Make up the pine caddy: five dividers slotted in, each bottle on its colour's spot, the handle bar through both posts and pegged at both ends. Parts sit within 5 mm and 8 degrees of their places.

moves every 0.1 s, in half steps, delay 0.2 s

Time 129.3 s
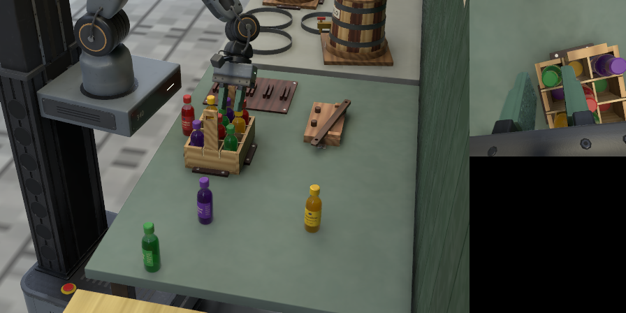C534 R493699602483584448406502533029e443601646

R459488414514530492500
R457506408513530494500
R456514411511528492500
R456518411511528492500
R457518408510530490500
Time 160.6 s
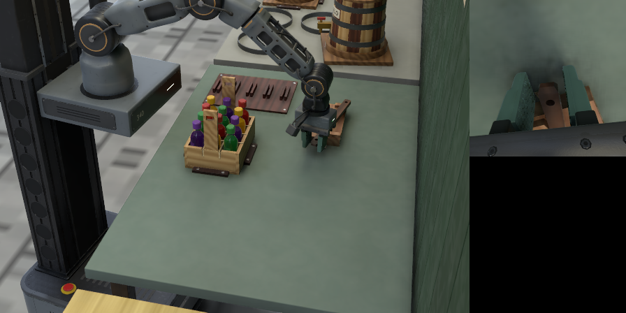C534 R549740621503600504413500550031e480642637

hold
hold
hold
R500500500500500500490
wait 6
R500478500
R497456495
R477450477500498500500
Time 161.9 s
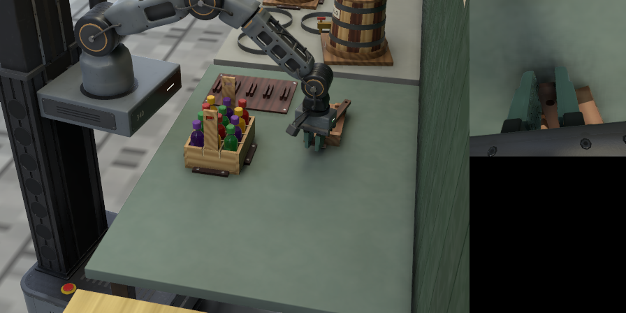C534 R549739621503600504413500550018e480642637

R457454457500496500500
R443456440500496500500
R433460430498494501500
R428464426498494501500
R429466428500494503500
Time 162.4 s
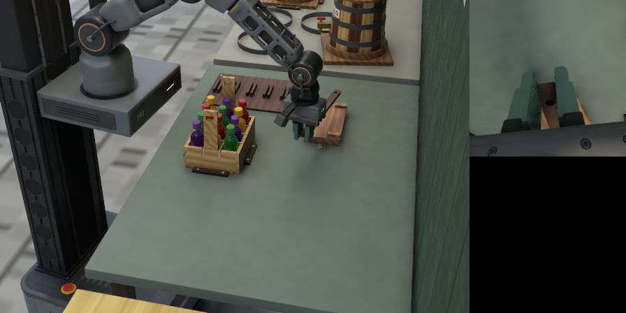C534 R541727613503600504412501548018e473630634

R429464428500494503500
R429464428498492501500
R429464428498492501500
R429464428498494501500
R431464427498494501500
